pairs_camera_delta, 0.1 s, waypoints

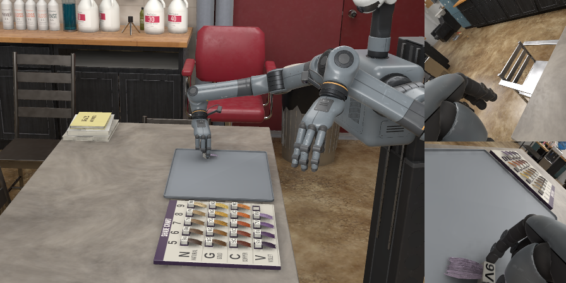R -30 45 2352, -1 95 31, 12 31 -94, 12, tips 17 27 124, 25 68 125, 6 44 74, -13 40 66. L 225 31 1333, -2 94 34, 54 -28 80, 96, tips 17 13 122, 29 -106 123, 6 -107 125, -18 -107 121. Base. Camera 1633, 2 -94 -34

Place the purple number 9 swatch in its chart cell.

R: position x=+0 y=+1 z=+0 rotation rx=+0.0 ry=-0.9 rz=+0.1 grip=-12 thumb thumb_x=+1 thumb_y=+8 thumb_z=-3 index index_x=+0 index_y=-9 index_z=-3 middle middle_x=+0 middle_y=+0 middle_z=-3 ring ring_x=+0 ring_y=+0 ring_z=-2 | L: position x=+0 y=+0 z=+0 | base forward=+0 left=+0 turn_left=+0.1
